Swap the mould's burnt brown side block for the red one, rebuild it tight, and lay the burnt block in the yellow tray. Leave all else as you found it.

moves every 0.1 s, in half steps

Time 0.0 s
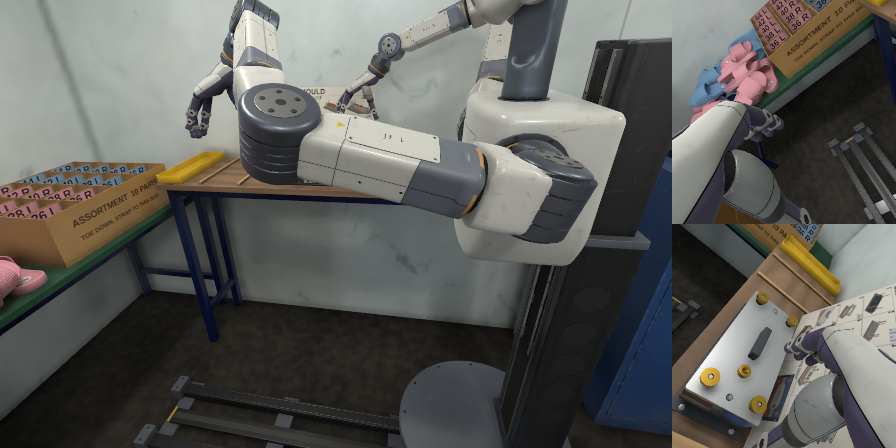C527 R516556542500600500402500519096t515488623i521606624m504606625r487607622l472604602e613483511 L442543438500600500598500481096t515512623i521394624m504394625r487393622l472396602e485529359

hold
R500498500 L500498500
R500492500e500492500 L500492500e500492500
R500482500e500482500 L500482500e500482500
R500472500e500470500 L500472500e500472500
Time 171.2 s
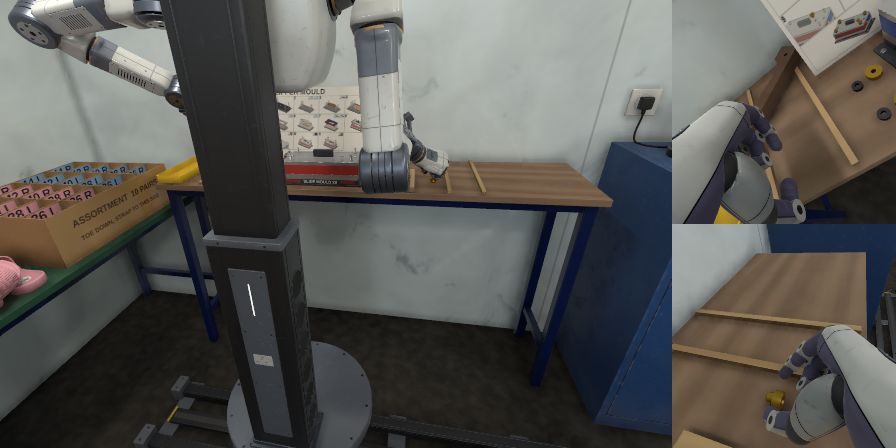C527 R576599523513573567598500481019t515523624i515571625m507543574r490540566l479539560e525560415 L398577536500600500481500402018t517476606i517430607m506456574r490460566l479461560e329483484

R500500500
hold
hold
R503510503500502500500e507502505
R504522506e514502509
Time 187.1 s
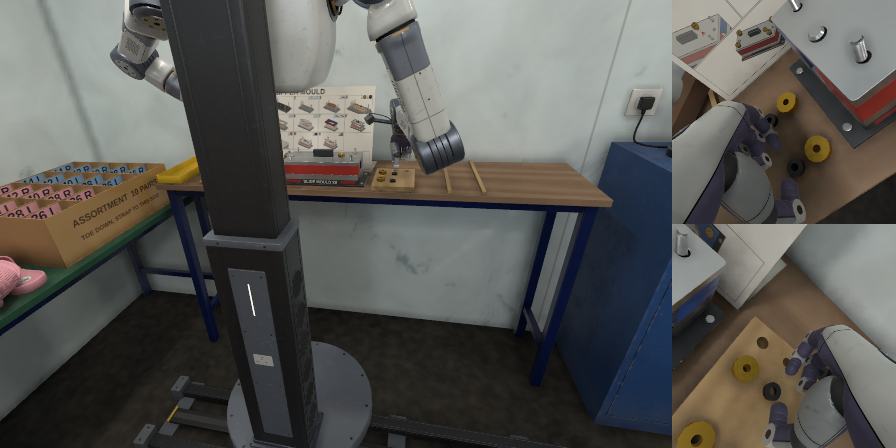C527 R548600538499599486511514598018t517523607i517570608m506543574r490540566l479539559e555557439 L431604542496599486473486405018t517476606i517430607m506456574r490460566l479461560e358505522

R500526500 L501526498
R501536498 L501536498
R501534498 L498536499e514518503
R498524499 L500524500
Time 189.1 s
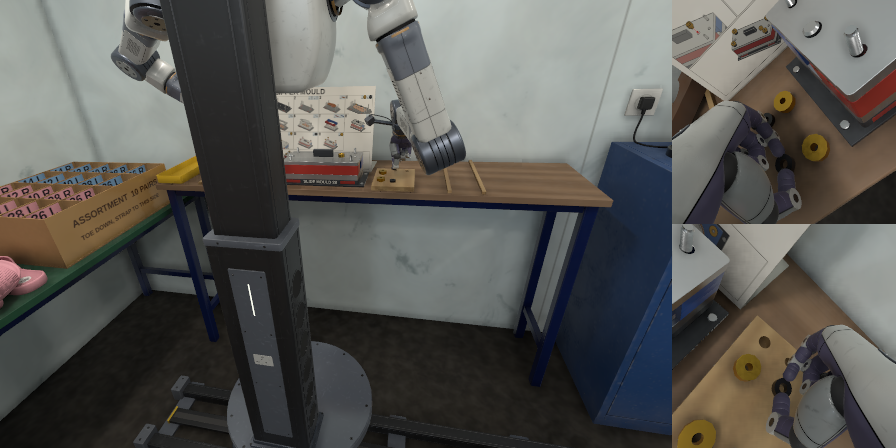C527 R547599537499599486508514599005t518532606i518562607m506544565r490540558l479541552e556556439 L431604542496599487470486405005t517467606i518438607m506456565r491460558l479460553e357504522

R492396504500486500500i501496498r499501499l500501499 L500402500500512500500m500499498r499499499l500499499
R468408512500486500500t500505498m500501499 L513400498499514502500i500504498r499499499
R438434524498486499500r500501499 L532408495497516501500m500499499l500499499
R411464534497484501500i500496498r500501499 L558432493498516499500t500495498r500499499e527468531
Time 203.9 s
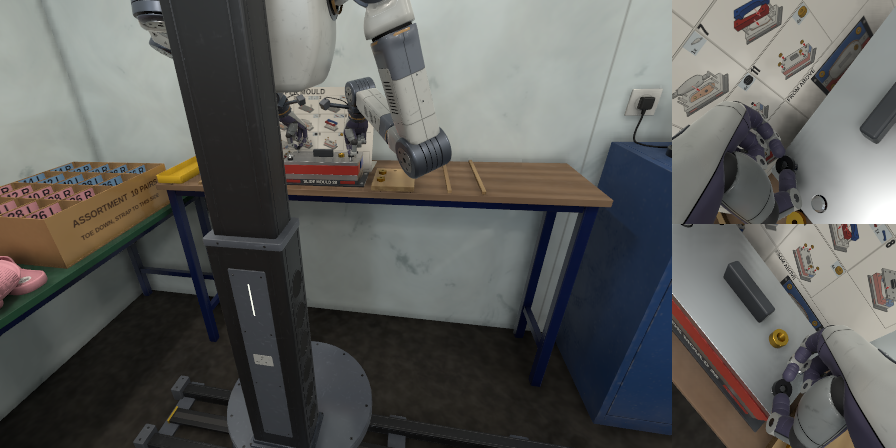C527 R510586528502599486485514598006t518532606i518562607m507545563r490542556l478542551e548559440 L462586560493599488449486415006t518468607i518438607m506455563r490457556l478458551e379494539

R500520500 L500520500
R500518500 L500518500
R500512500 L500512500
hold
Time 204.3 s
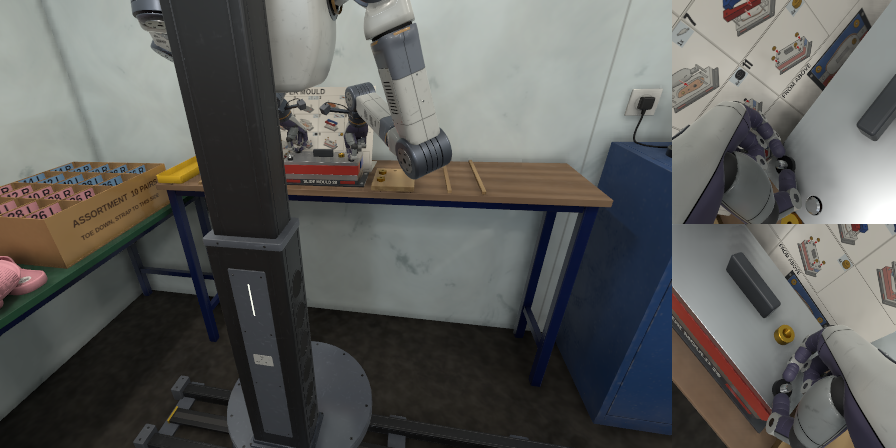C527 R510589528502599486485514598006t518532606i518562607m507545563r490542556l478542551e548559439 L462589560493599488449486415006t518468607i518438607m506455563r490457556l478458551e380497538

hold
Rt500503499i501496498 Lt500496498i501503498
Rt500501500i500499500 Lt500499499i500501499
Rt500499500i500501500 Lt500501500i500499500
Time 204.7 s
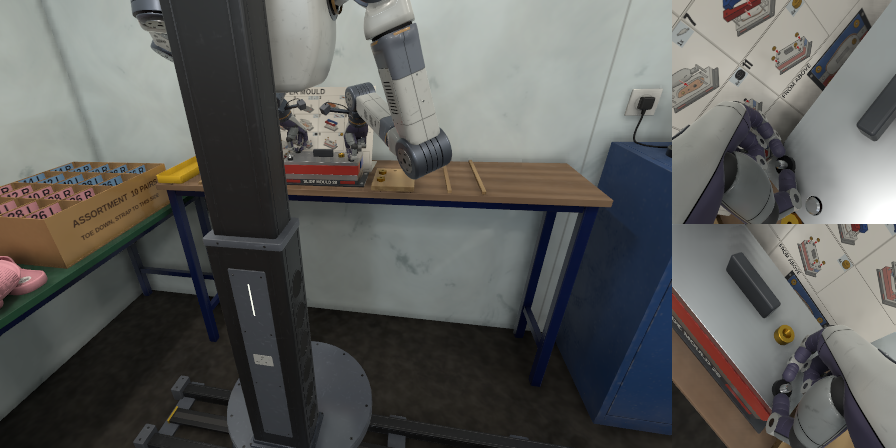C527 R510589528502599486485514598006t518532607i518561607m507545563r490542556l478542551e548559439 L462589560493599488449486415006t518468607i518438607m506455563r490457556l478458551e380497538

Rt500497500i499504500 Lt500504500i499497500
Rt500494501i499506500 Lt500506501i499494500
Rt499495500m500499505r500500503l500499501 Lm500501505r500502504l500502504
Rm500499506r500499504l501498505 Lt500503499m500500506r500501503l500501503
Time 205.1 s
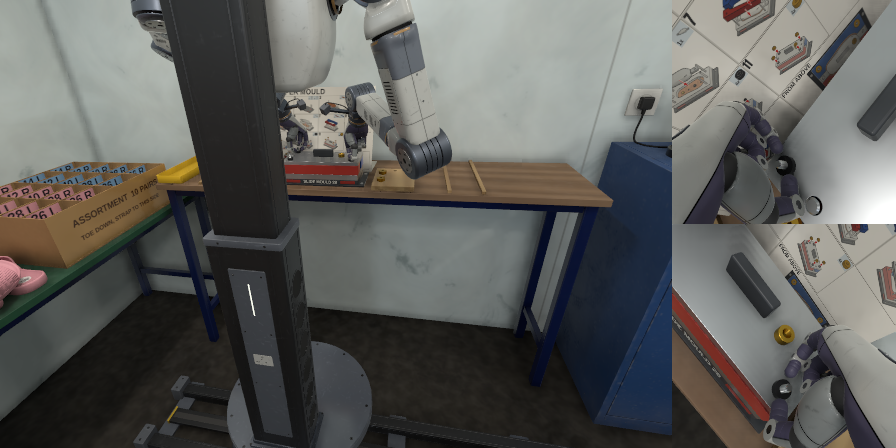C527 R510589528502599486485514598014t517526607i517567607m507544566r490542558l478541552e548559439 L462589560493599488449486415014t518473608i517433607m506456566r490458558l478459553e380497538

Rm500500506r500498507l500499504 Lm500500506r500502506l501502505
R500498500m500500506r500500504l500499503 L500498500m500500506r500501504l500500503
R500486500m500500505r500501503l500500502 L500486500m500501505r500500504l500500503
R500470500r500500502 L500470500r500500502l500500502
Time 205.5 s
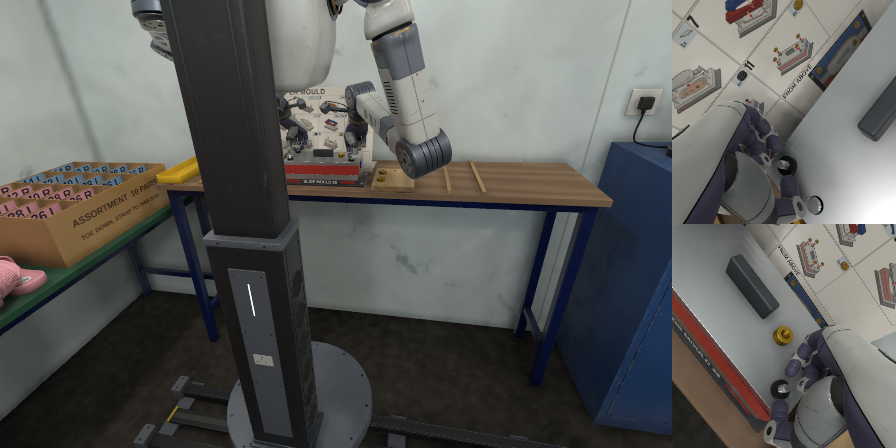C527 R510588528502599487485514598014t517526606i517568607m507544573r490542563l478540556e548559439 L462587560493599488449486415015t518474606i517432607m506456573r490459563l478460557e380496538

R500456500m500500502r500500502l501500502 L500454500r500500502e494468504
R500450500 L501450498m500500501r500500502l501500501e496464505
R500454500r500499501l501500502 L500454500r500500502l501500501
R500464500r500499501 L500466500r500501501
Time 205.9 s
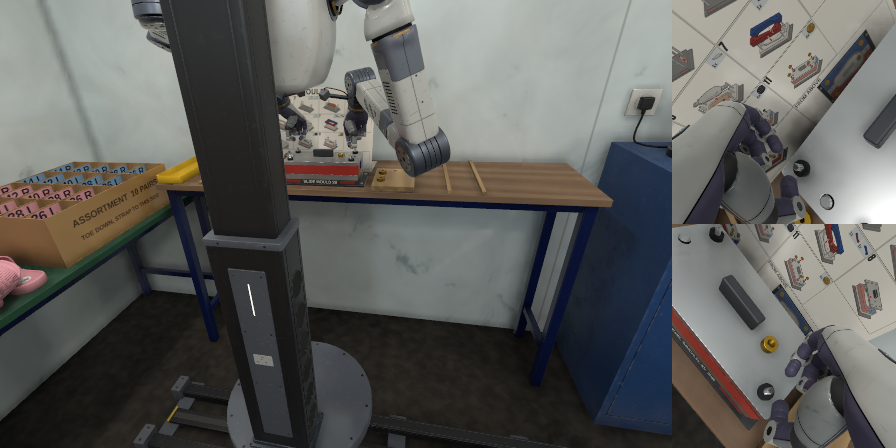C527 R510579528502599487485514598014t517526606i517568607m507544574r490541565l479540559e548559443 L462578560493599488449486415015t518474606i517432607m506456574r490459565l479460559e378490539

R500480500 L500480500r500501501l500501501
Rr500500501
R500500500l500499501
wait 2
L500500500t500501502i500498503m500500501
Lt500506509i499491511m499499511r500501505l501500501
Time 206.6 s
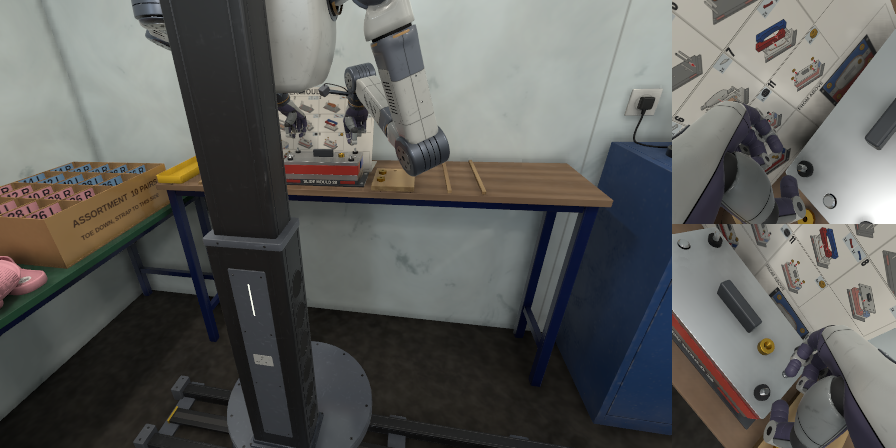C527 R510577528502599486485514598014t517526606i517568607m507544574r490541566l478539560e548559444 L462577560493599488449486415015t518474607i517432608m506457574r490460566l479461559e377489539

Lt500519517i500477517m498490532r499498525l501502514
Lt499530515i502471513m498461546r497474549l499490538
Lt500530506i504477505m498441536r496445549l494458546
Lt498518499i504490500m500457516r498438526l492438527
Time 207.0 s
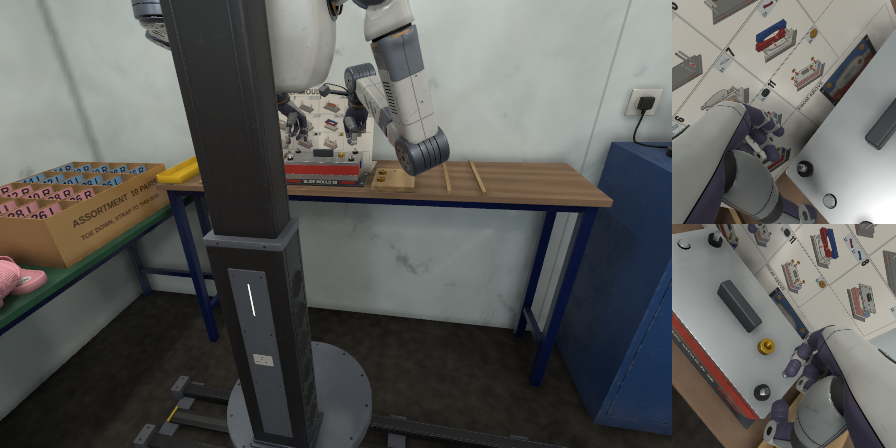C527 R510577528502599486485514598014t517526606i517568607m507544574r490541566l478539560e548559444 L462577560493599488449486415078t517504625i519400625m504421623r487436617l477449600e377489539

Lt498508499i503494499m500475502r500464505l494448503
Li501496499m500490499r501482497l499477495
Lm500493500l500492496
Lm500497500r500495499l500496498
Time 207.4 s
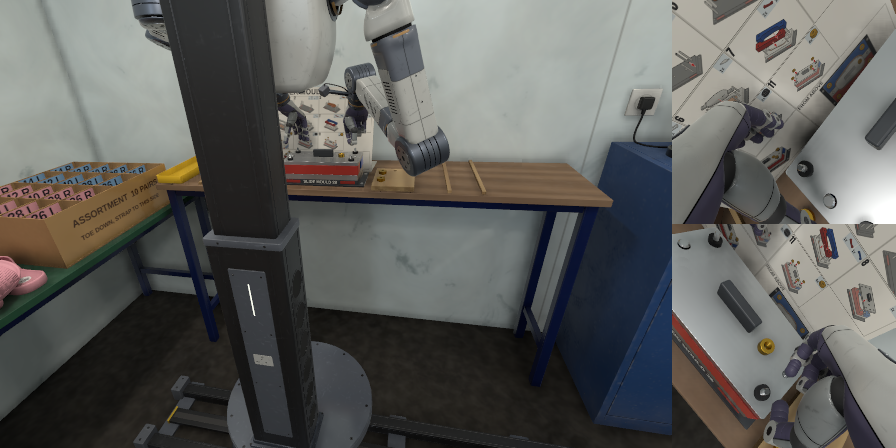C527 R510577528502599486485514598014t517526606i517568607m507544574r490541566l478539560e548559444 L462577560493599488449486415096t515512623i521394624m504395625r488394621l472399604e377489539

Rt501499501i500502503m500500501
Rt501493509i499510512m499501513r500500504l501500501 Ll500498499
Rt500479517i501524517m498511534r499502527l501498516
Rt499469515i502531512m498541546r497529551l499512539
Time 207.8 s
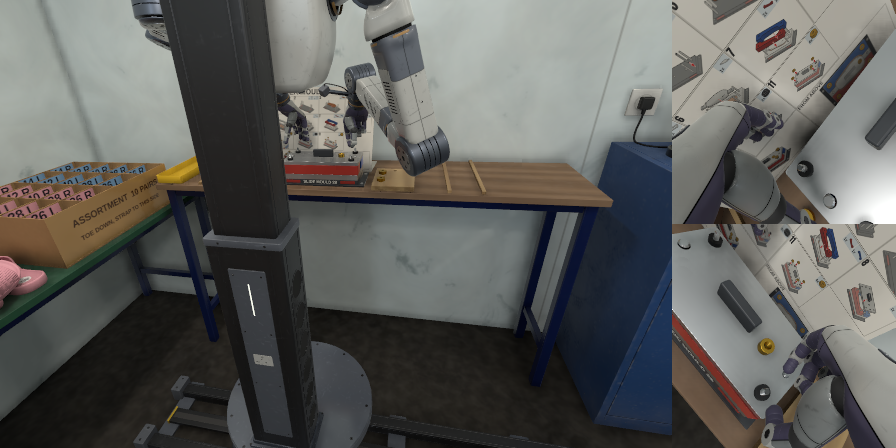C527 R510577528502599486485514598030t518517617i516581621m505545591r490539575l479537565e548559444 L462577560493599488449486415096t515512623i521394624m504394625r487393621l472396602e377489539

Rt499472507i505524504m499555534r498561547l494544545
Rt498484500m500548514r499561524l492564524
Rt498493498i502504499m500526501r500530504l495547503
Rt499497499m500510500r500514498l499524493
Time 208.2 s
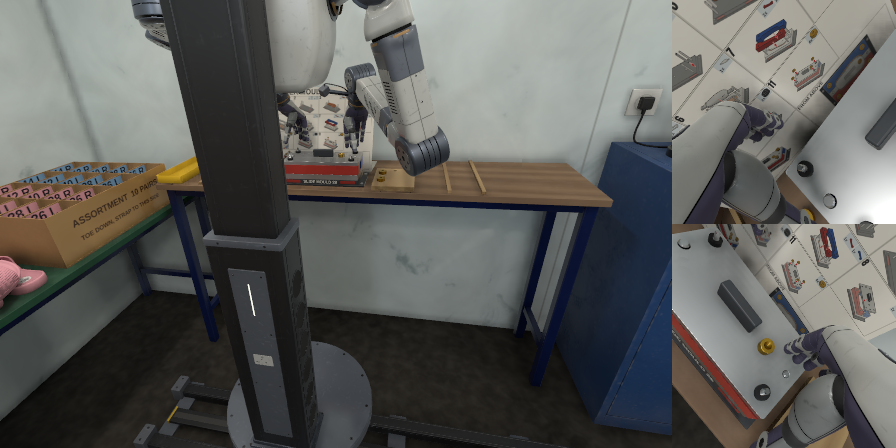C527 R510577528502599486485514598096t515490624i521605625m504603625r488601622l472595607e548559444 L462577560493599488449486415096t515512623i521394624m504394625r487393621l472396602e377489539

Rl500509496
hold
hold
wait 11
R502500501t500502501i500499501m500499500r500498500l500499501 L498500499t500498501i500501501m500501500r500502500l500501500
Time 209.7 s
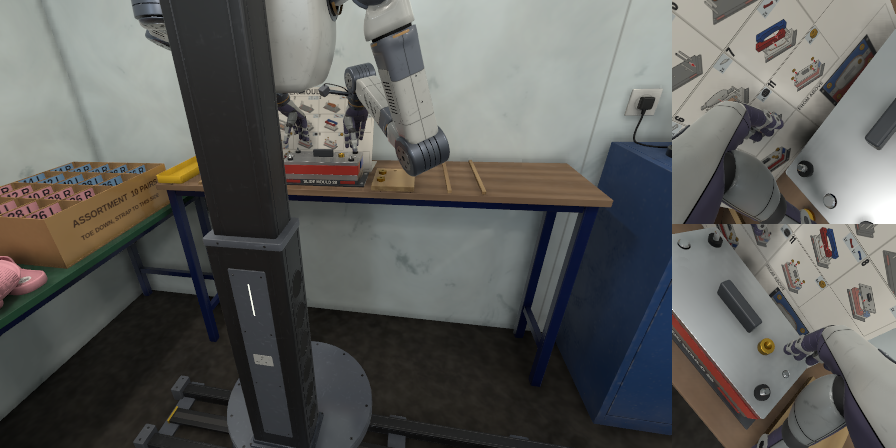C527 R510577528502599486485514598096t515488623i521604625m504606626r487607621l472603603e548559444 L462577560493599488449486415096t515512623i521394624m504394625r487393621l472396602e377489539

R514500507501502498500t500517502i500488501m500488500r500487500l500490505 L485500488502496501500t500484501i500512501m500512500r500513500l500509505
R532500516503506499500t500516501 L472500473503494499500i500514501
R553500524504510499500t500511501i500489500m500489500r500488500l500491504 L453500453503490497500t500489500i500513500m500512500r500512500
R568498531508512501500t500504500i500491500m500489500r500487500l500489502 L438500441505488498500i500512500m500512500r500513500l501510503
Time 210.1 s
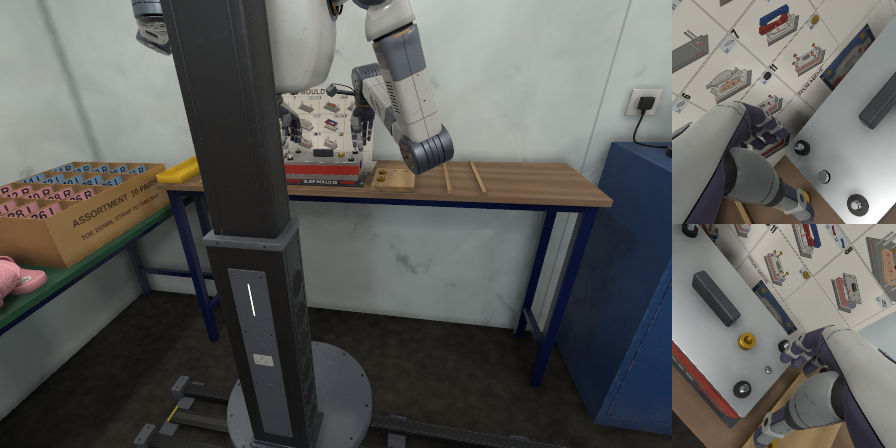C527 R518577532502599488489512599072t515504627i521590626m504593626r487592621l472591608e550558444 L455577554495599490453489413072t515496627i521410625m504408625r487408621l472405607e372490536

R577500534508514501500i500490499m500488499r500487500l500488501 L431504432508486496500t500500498i500513500m500512500r500513500l501511502e435514457
R579506535509516499500t500501498i500490500m500488500r500488500l500488500 L433512433508484496500t500498498i500512500m500512500r500512500l500513501
R571528532509518499500t500507499i500489500m500488500r500490500l500496500 L444538443508482496500t500490500i500506500m500512500r500511500l500509499
R559550526511518500500t500510499i500495500m500495500r500495500l500496500 L457566459508482496500t500488500i500505500m500505500r500505500l500503500
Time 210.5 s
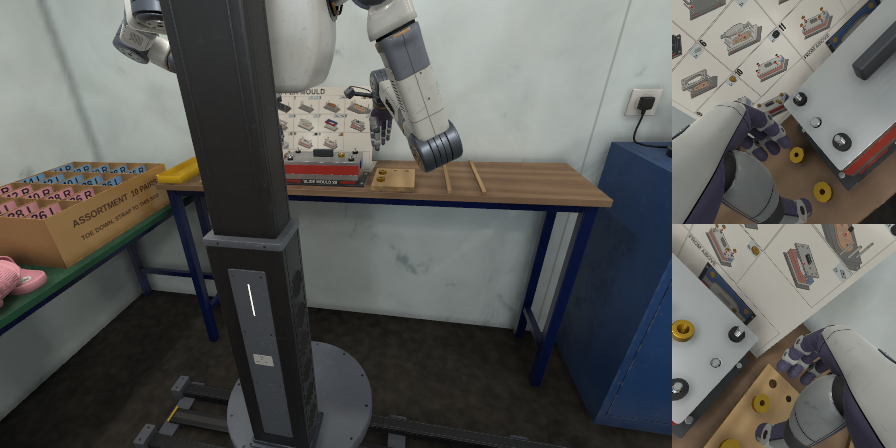C527 R533580539501600494501506600053t515508625i521576626m504577625r487576621l472579609e555557443 L443581542498600495463495407052t515490625i521423625m504423626r487424621l473421609e360494527

R537568516510518502500t500510500i500495500m500495500r500496500 L477584477508484496500t500489500i500504500m500505500r500504500l500504500e502558484
R517570506508514501500t500501500m500499500 L490584492507486498500t500500499i500502500m500502500
R502562501506510500500t500503500i500495500m500496500 L501570498504490499500t500496499i500504499m500504499
R500544500505508498500t500505500i500499500m500498500 L501550498503492499500t500499500i500501500m500501500
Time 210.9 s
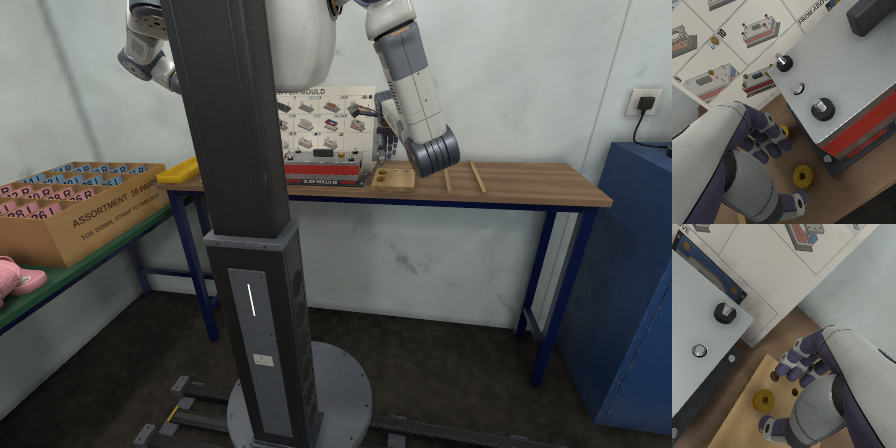C527 R536593540500600499509501600043t515515624i521572626m504574625r488574621l472576609e552558437 L441596540500600499471499404041t515484624i521428625m504427625r487426621l473424609e361506525

R498524499i500501500 L500526500503496499500t500494500i500502500m500501500
Rt500501500i500501500 Lt500497500i500499500m500499500
Rt500502500i500501500 Lt500497500i500501500m500501500
Lt500499500i500499500m500499500
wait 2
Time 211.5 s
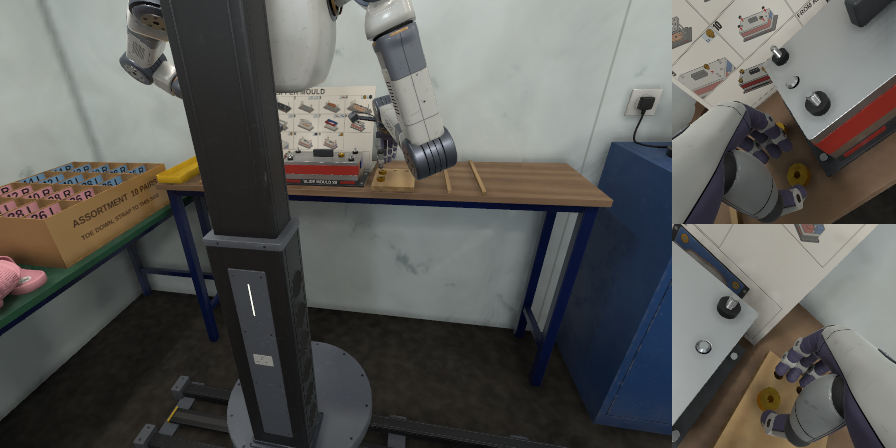C527 R536595540500600500511500599038t515519624i521573626m504573625r488574621l472576609e550559436 L441599540500600500472500404037t515479624i521427625m504426625r487426621l473424609e362508524

R500516500 L500516500
R500532500 L500532500m500501500
R501538498 L501540498
R502532501 L500532500e512514502
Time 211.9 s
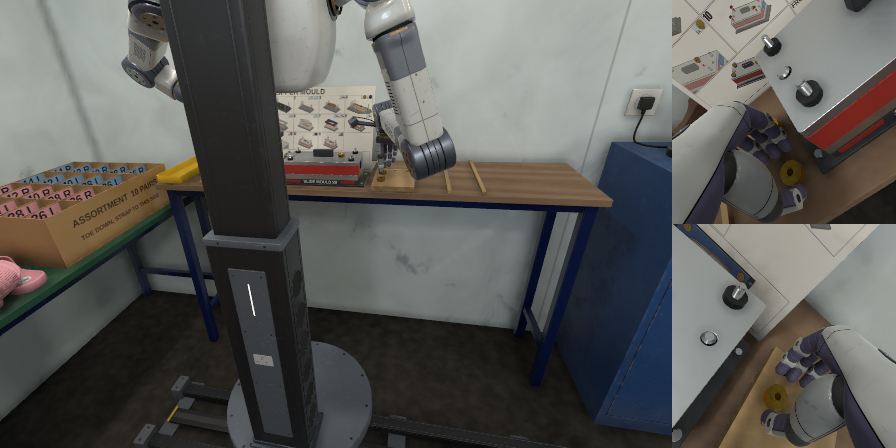C527 R536600540500600500511500599038t515520624i521573626m504573625r488574621l472576609e549559435 L441603540500600500472500404037t515479624i521427625m504427625r487426621l473424609e363511524

R500520500 L500518500
hold
L500502500
Rt500506500i500493500m500494500r500494500l500494500 Lt500495500i500505500m500506500r500506500l500506500
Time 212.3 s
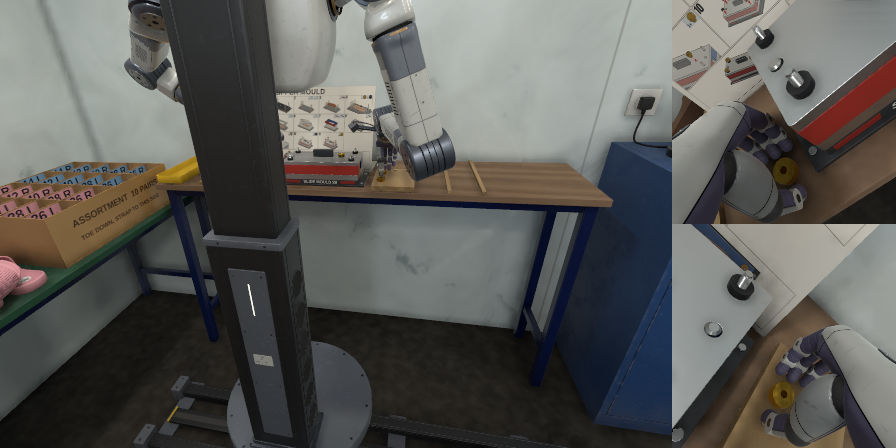C527 R536602540500600500511500599038t515520624i521573626m504573625r488574621l472576609e549559435 L441606540500600500472500404037t515479624i521427625m504427625r487426621l473424609e364512524

Rt500512500i500487500m500488500r500488500l500488500 Lt500489500i500511500m500512500r500512500l500512500
Rt500512500i500487500m500488500r500488500l500488500 Lt500489500i500511500m500512500r500512500l500512500
Rt500507500i500493500m500495500r500495500l501495500 Lt500491500i500504500m500505500r500505500l500505500
Rt500502499i500499499m500499499r500495500l501494500 Lt500503500i500504500m500500499r500503500l500503500
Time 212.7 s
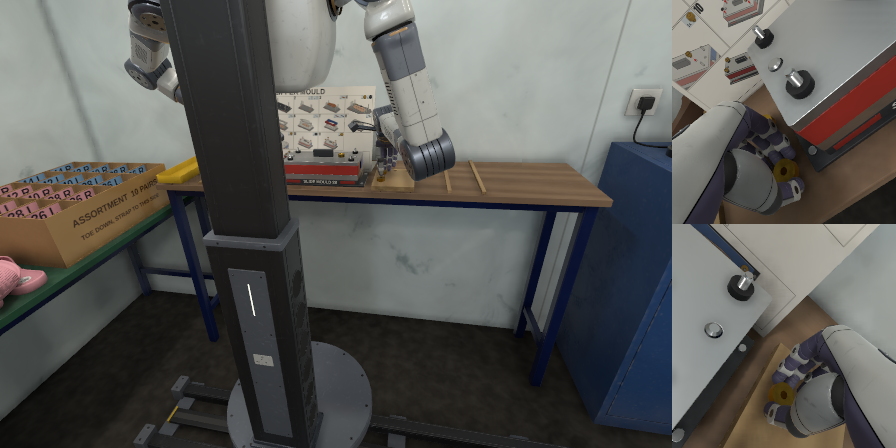C527 R536602540500600500511500599019t515528625i521562626m504564626r487562622l472564609e549559435 L441606540500600500472500404020t516472625i521438625m504436626r487438622l472436609e365512524

Rt500508497i500497498m500498498r500496500 Lt500496498i500501499m500503498r500504500l500504500
Rt501512496i500495498m500496498 Lt500491497i500504499m500506498
Rt500509498i500496499l500499500 L500500500t501485496i500505498
R500496500t500509498i500495499m500495499r500499500l500499500 L500496500
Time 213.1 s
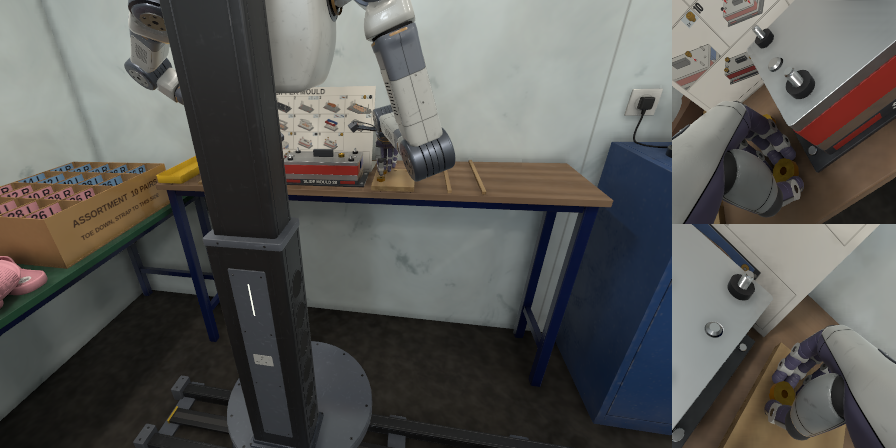C527 R536602540500600500511500599018t516530624i521562625m504565625r488558622l473560609e549559435 L441606540500600500472500404018t516470624i521439625m503436626r487442622l472440609e364512524

R500484500500498500500 L500484500500502500500t500492498i500503499l500501500
R502464501500494500500 L500466500500506500500
R502438501500486500500 L500442500500514500500t499493498i500504499m501506498
R499418502500478500500 L500420500500522500500e470440502
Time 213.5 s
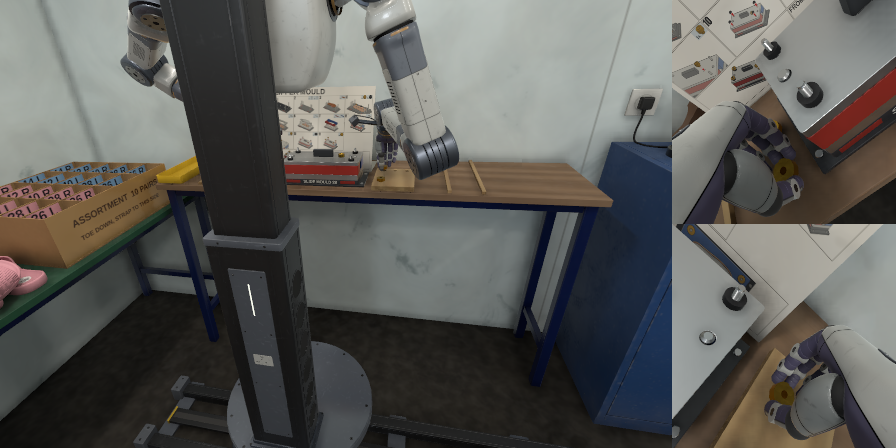C527 R536596540500600500507500600018t516529624i521561626m504564626r488557622l473559609e552558436 L441600540500600500468500405018t516470624i521439625m504436626r487442622l472441609e362508524

R492404504500470500500 L500404500500528500500e464426500
R480404508499466502500 L506398500500532500500e465424496
R451426518499464502500 L525408496500536500500e483434505
R423456530500464500500t500512497m500494498 L549428494500536500500e511448523
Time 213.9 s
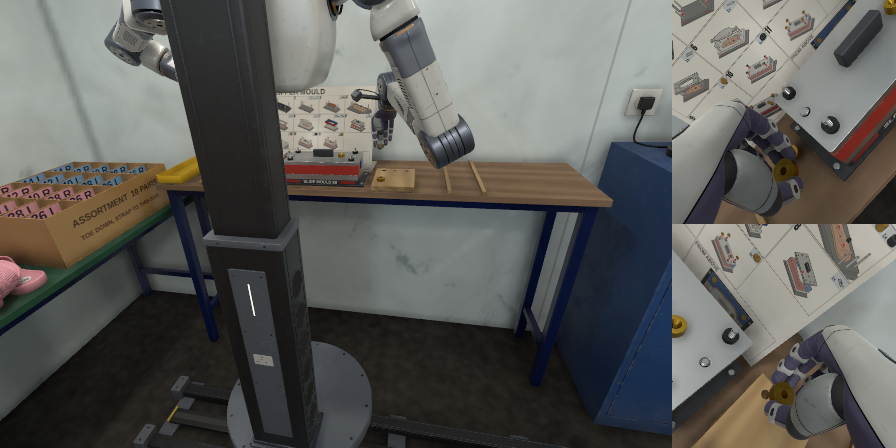C527 R532578542500600500485500599018t515529624i521561625m504564626r487557622l473559609e560554443 L443581539500600500449500414018t515471624i521439625m504436626r487442622l472441609e356494524

R407480539500466500500t500510498m500495498 L574460491498536499500
R409494539500470500500t500509498 L584486490498532499500
R432512529499474502500t500510497 L569510491500526500500
R462522516500482500500 L540520495500518500500
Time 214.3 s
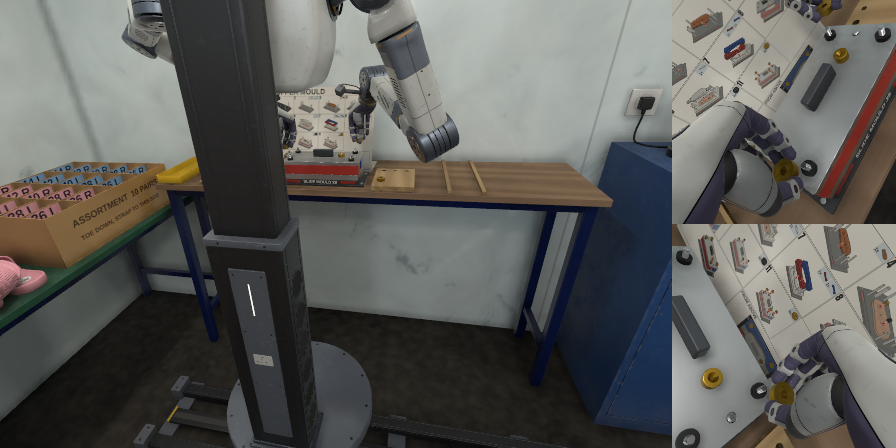C527 R515576549500600500464500593018t515529624i521561626m504564626r487557622l473559609e556555456 L457576538500600500431500428018t515471624i521439625m504436626r487442622l472441609e366492532

R483518505500490500500t501511496i499495498m501494497 L516518497t500491498i499503499
R494508500t500509498i499496499
Rm500495498
hold
